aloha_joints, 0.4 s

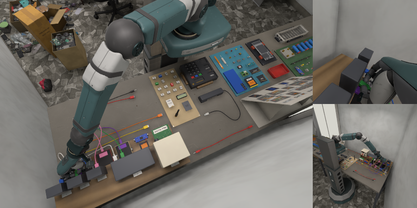R joints 64 70 69 -2 33, 415 -650 940, 38 -2 -92, 0 -100 2, 1, tips 16 35 107, 19 56 107, 7 46 63. Torso joints 801. Base. Camera 520 -355 1690, -33 18 -93, 40 92 3
[1.112, 1.223, 1.196, -0.039, 0.582, 0.02, 0.016, 0.035, 0.107, 0.019, 0.056, 0.107, 0.007, 0.046, 0.063, 0.801, 0.000, 0.000, 0.000]

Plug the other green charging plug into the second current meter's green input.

[1.105, 1.235, 1.170, -0.025, 0.586, 0.00, 0.023, 0.058, 0.092, 0.023, 0.036, 0.092, 0.007, 0.046, 0.063, 0.801, 0.000, 0.000, -0.001]
